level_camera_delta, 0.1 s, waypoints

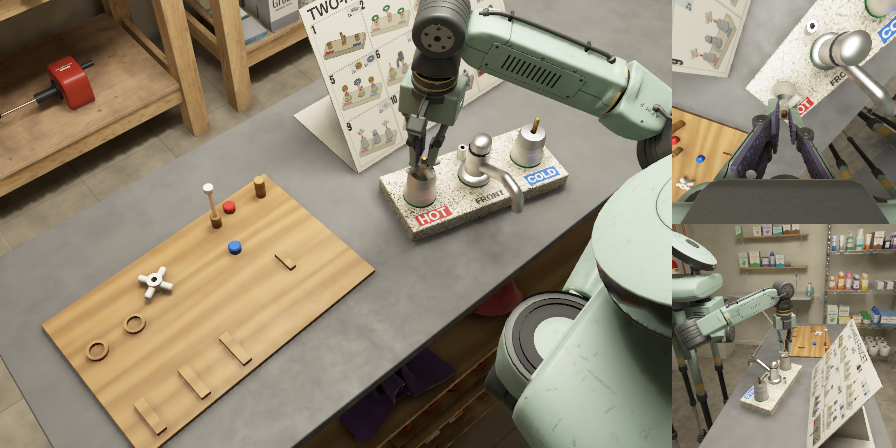R 127 805 739, 0 100 0, 92 0 -39, 11. Base. Camera 943, -1 80 60, 100 1 0

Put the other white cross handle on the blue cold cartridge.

R486477494500499500500 B500500500
